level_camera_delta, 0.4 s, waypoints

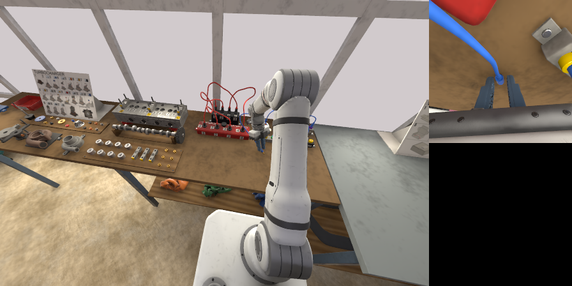R 269 646 505, 25 87 -42, 85 2 53, 20. Base. Head 10 50. Camera 672, 0 77 64, 100 0 0

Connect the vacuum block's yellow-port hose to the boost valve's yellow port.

R502506497501500500480 B500500500 E500500
